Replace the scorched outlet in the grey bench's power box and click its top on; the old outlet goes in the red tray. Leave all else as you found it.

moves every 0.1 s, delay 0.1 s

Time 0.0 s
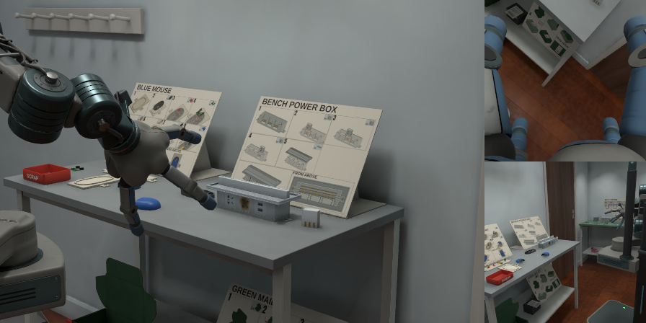C513 R469576547531560574581524446160t500407658i593500658m500593658r407500658e397513519

hold
Ri503500499r497500499
Ri511500495r489500495
Ri518500490r482500490
Ri523500486r477500486
Ri515500490r485500490
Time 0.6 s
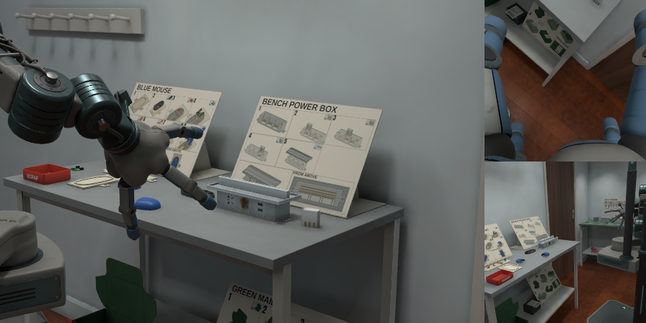C513 R469576547531560574581524446160t500407658i609500649m500593658r391500649e397513519

Ri514500490r486500490
Ri509500492r491500492
hold
hold
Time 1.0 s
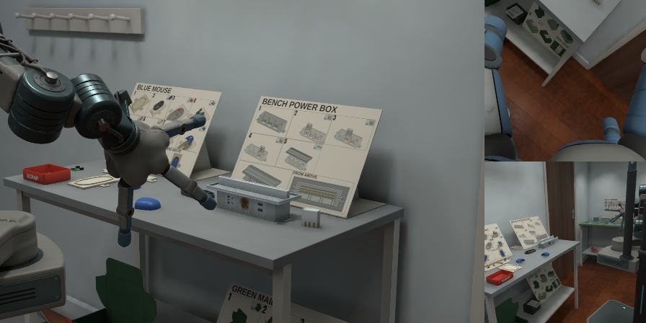C513 R469576547531560574581524446160t500407658i623500639m500593658r377500639e397513519

R500497500i501500499r499500499
R500490500e500491500
R500482500e500482500
R500477500e500477500
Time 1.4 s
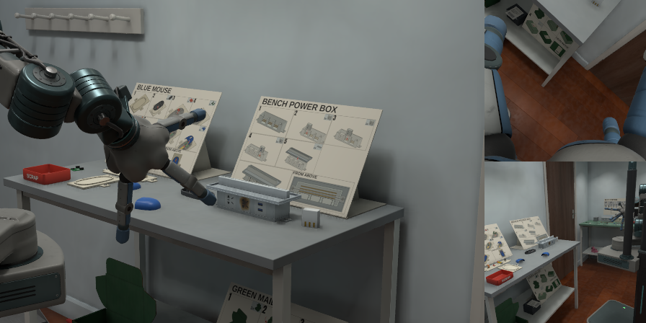C513 R469571547531560574581524446160t500407658i624500638m500593658r376500638e397510519

R500477500e500478500
R500481500e500479500
R500489500e501485499
hold
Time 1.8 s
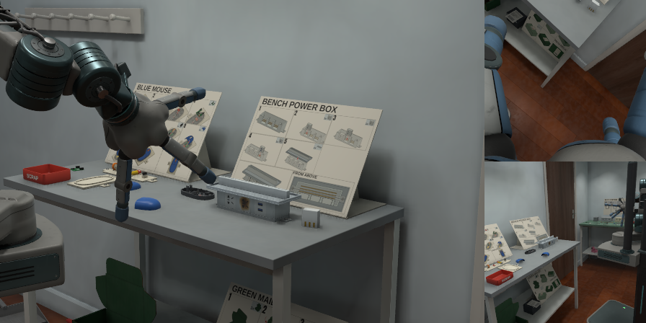C513 R469564547531560573581524446160t500407658i624500638m500593658r376500638e397503519

hold
hold
hold
hold
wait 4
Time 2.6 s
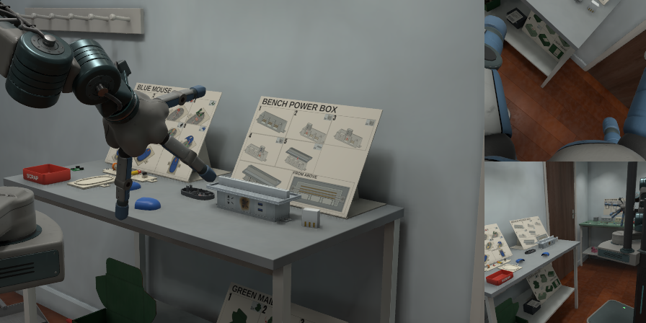C513 R469564547531560574581524446160t500407658i624500638m500593658r376500638e397501519

hold
B500500502
B500500510
B500500522
R500500501 B500500534
B500500544
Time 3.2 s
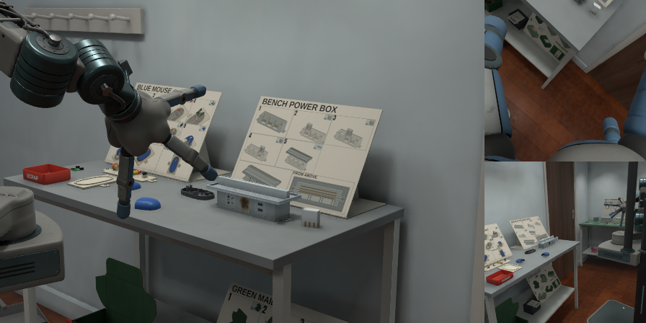C513 R470564551528560575583524450160t500407658i624500638m500593658r376500638e400501520

R500500501 B500500553
B500500561
B500500568
R500500501 B500500572
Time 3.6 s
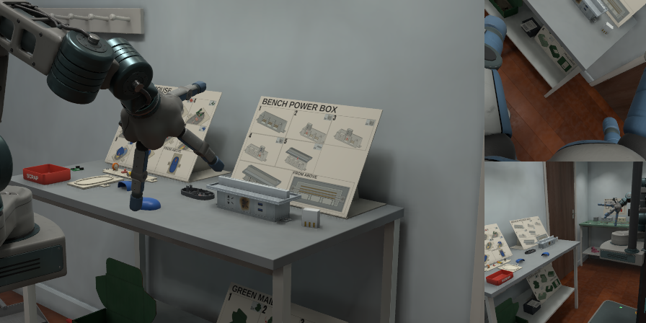C513 R471564565517560578589524462160t500407658i624500638m500593658r376500638e405501524

B500500575
B500500577
B500500576
B500500573
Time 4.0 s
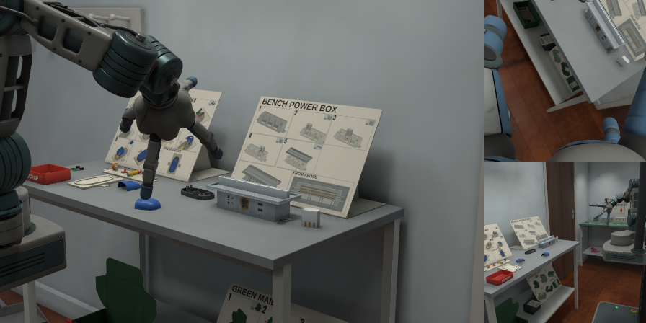C513 R467564590497560580596524486160t500407658i624500638m500593658r376500638e415501534

B500500569
B500500563
B500500555
B500500545
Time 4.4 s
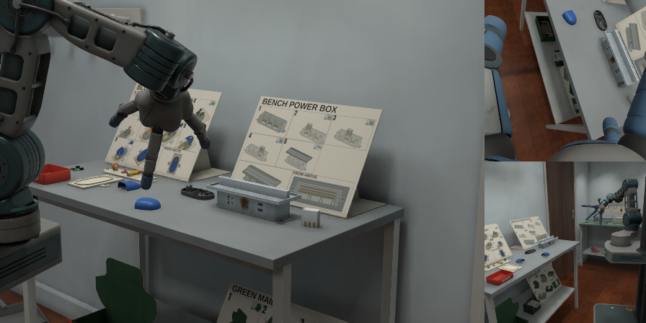C513 R460564606482560578597524504160t500407658i624500638m500593658r376500638e419501540

B500500535
R501500499 B500500524
B500500512
B503500499
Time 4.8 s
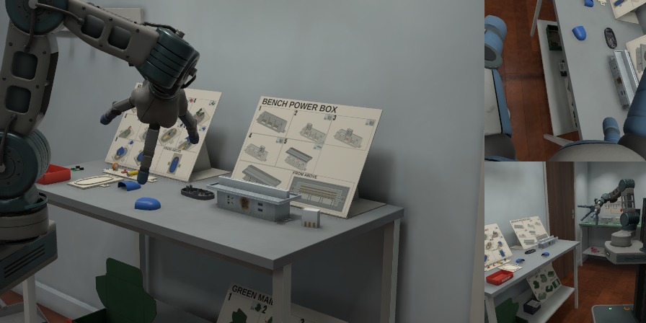C513 R455564615473560575596524515160t500407658i624500638m500593658r376500638e421501545

B513500485
B527499469
R501500502 B540498455
B549498445
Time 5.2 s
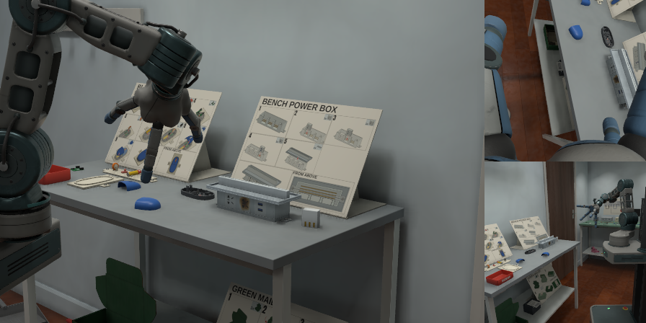C513 R460564618478560577597524510160t500407658i624500638m500593658r376500638e423501552

B556497440
B559496435
B558496436
B554497443
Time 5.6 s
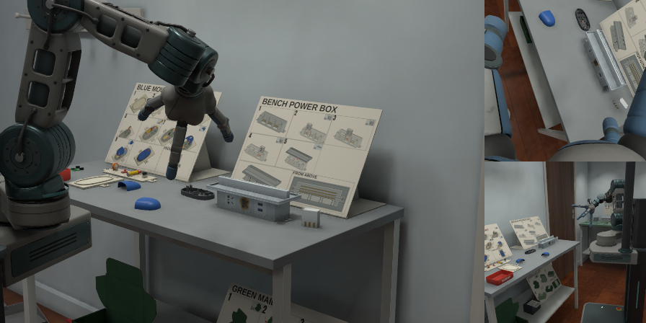C513 R477564625493560580597524491160t500407658i624500638m500593658r376500638e428501567

B546498452
B535498462
B523499476
B510499492
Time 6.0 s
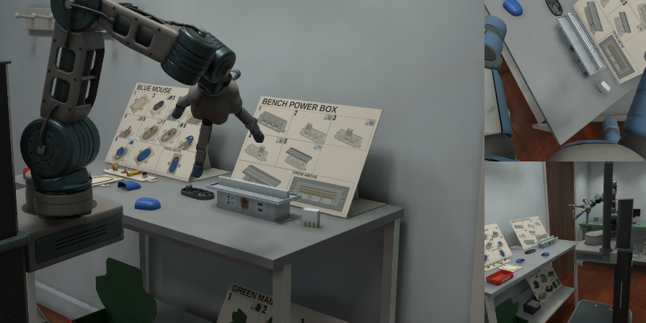C513 R491564627504560580594524477160t500407658i624500638m500593658r376500638e434501576

R499500500
hold
hold
hold
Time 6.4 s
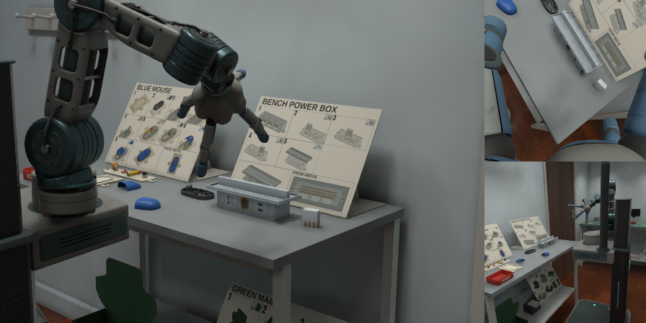C513 R491564628504560580594524477160t500407658i624500638m500593658r376500638e434501576

hold
hold
R500501501 B500500500
R502503503498499499500
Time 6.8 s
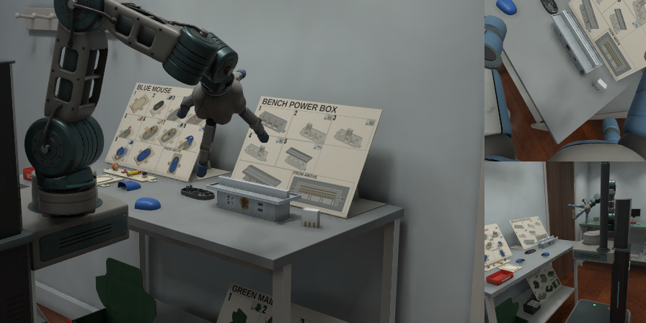C513 R492564628504560580594524477160t500407658i624500638m500593658r376500638e434501576

R504507508496497498500
R506512514493495496500
R508517520490492494500
R509521525487490492500e506501511
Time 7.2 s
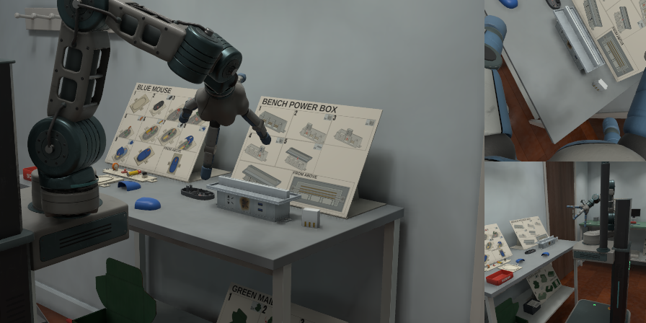C513 R494568632503566575596518481160t500407658i624500638m500593658r376500638e436501580

R510522530485488490500e505501512
R509522533484486487500e505500515
R507521537483484485500e503499518
R505518540483483484500e502499520
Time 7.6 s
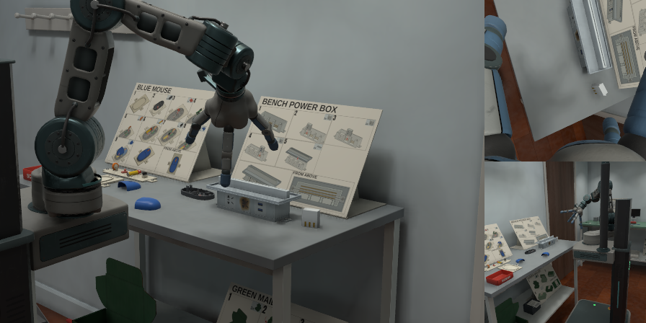C513 R497578644501580560600501498160t500407658i624500638m500593658r376500638e439501586

R501513541483482482500e500499520
R497508542484482481500e497499519
R492503542485482481500e496499518
R488498540486482481500e495500517
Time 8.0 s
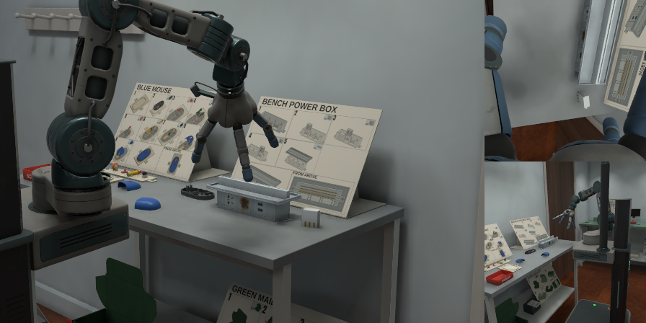C513 R497583661509591541594479527160t500407658i624500638m500593658r376500638e439501594

R484494538487482482500e494500515
R480491534489483483500e494499513
R478489529491485484500e493499511
R478488524493488486500e493499508
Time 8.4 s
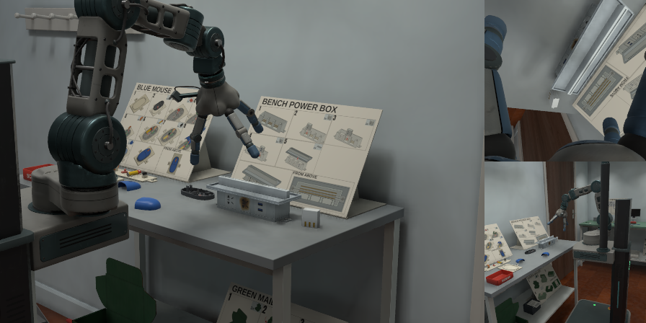C513 R491581676523593528576465554160t500407658i624500638m500593658r376500638e437501600

R479488518495490489500e495500506
R482490514496492492500e496500505
R487493509497494494500e497500504
R491496506498496496500e498500503
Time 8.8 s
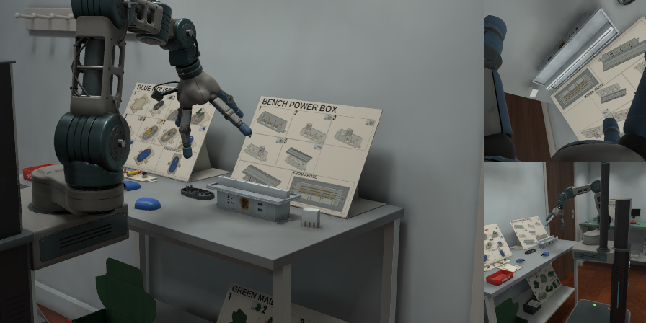C513 R484577682532591526563459566160t500407658i624500638m500593658r376500638e435501602

R496498503
hold
hold
R506506503498500503500t500502500m500498500
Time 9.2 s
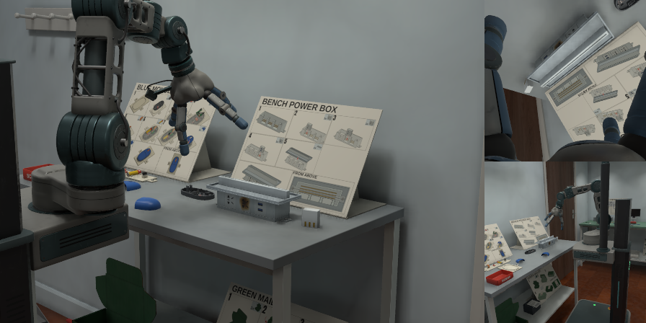C513 R481575684534590525559458569160t500407658i624500638m500593658r376500638e435501602

R512513507496500505500t500512500m500488500e517502517
R518519511495500507500e524503524
R520521513494500509500t500511500m500489500e526505529
R519521512493500509500t500511499m500490499
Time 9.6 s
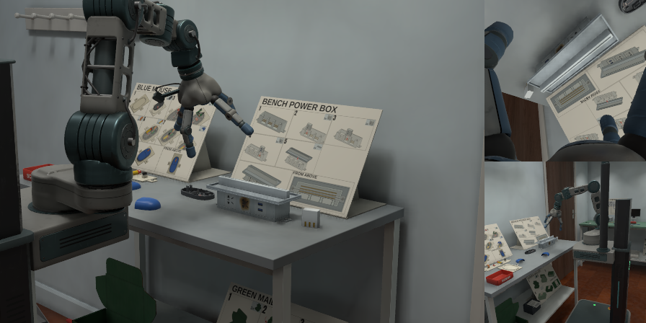C513 R487581687527594520562467571146t500418658i624500638m500583658r376500638e443502612

R519521512493500509500t500511500m500489500
R520522513494500509500t500511500m500489500
R521522513494501509500t500512500m500489500
R521522513494500509500t500512500m500489500
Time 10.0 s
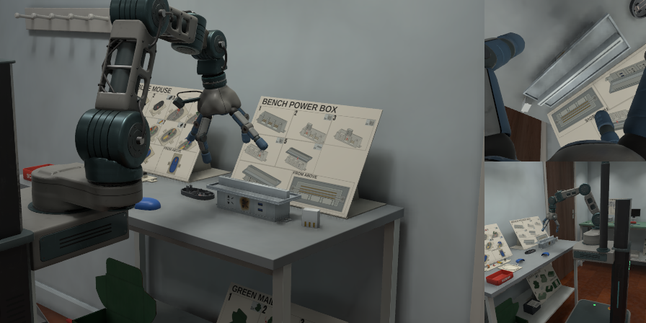C513 R493589691515598511565481573123t500430658i624500638m500572658r376500638e452506622

R520522512494500509500t500511500m500489500
R517519510494500507500t500512500m500489500
R513515508495500505500t500512500m500489500
R507508505498500503500t500512500m500488500
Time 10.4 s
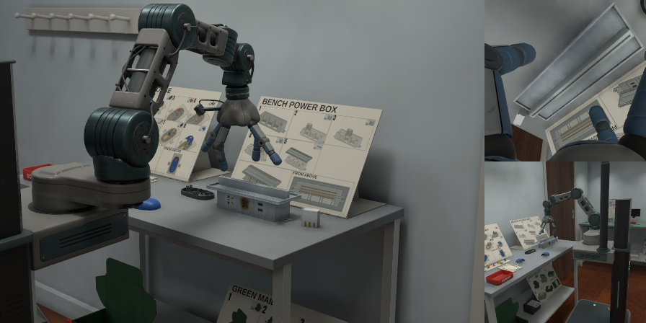C513 R501598696503600502567497574096t500444658i624500638m500559658r376500638e463513635

Rt500512500m500488500
Rt500513500m500488500
Rt500513500m500487500
Rt500513500m500487500
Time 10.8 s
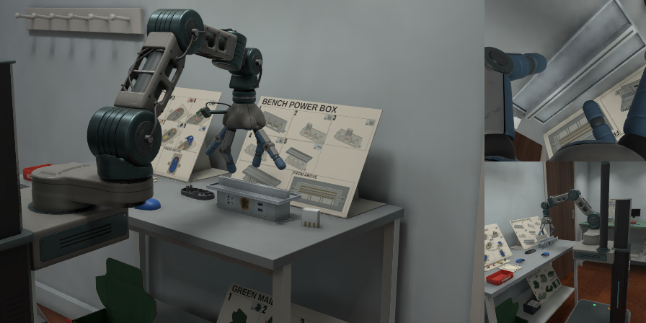C513 R503600697500600500567500574066t500460658i624500638m500546658r376500638e466515638

Rt500508500m500487500
Rt500506500m500487500
Rt500505498i499500501m500493497r501500501
Rt500517492i496500503m500477489r504500503
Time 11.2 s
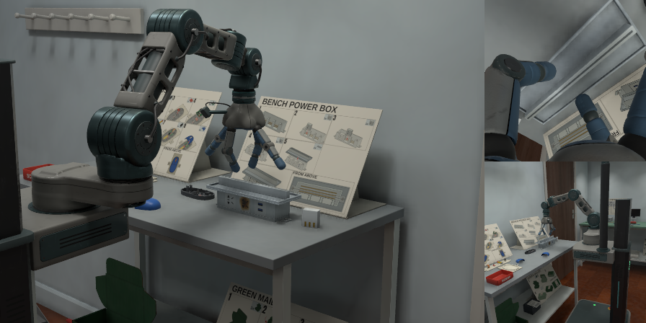C513 R503600697500600500567500574036t500473658i624500638m500529658r376500638e466515638

R502502501t500505498i499500500m500492497r501500500
R508507502t500512494i497500503m500479490r503500503
R513513504t500491505i503500498m500509506r497500498
R517518505
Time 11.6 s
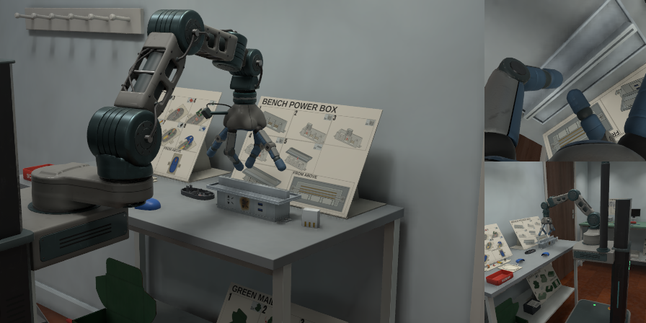C513 R504601697500600500567500574012t500483653i622500640m500515652r378500640e467516639

R515521504t500490505m500514507
R510522502
R504519501
R501514500e502508502
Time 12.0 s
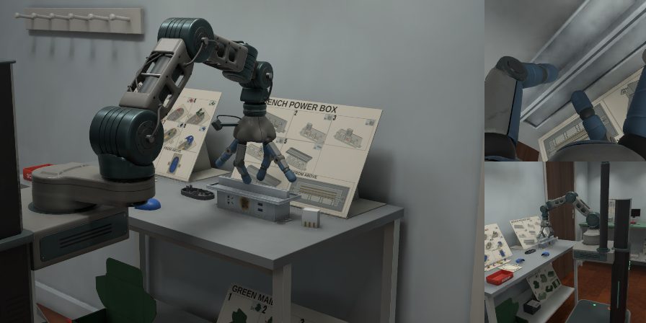C513 R510610699500600500567500574030t500475658i624500638m500524657r376500638e472520643

R500509500t500505500m500495500
R499506500
R500504500t500506500m500495500
R500503500t500506500m500495500
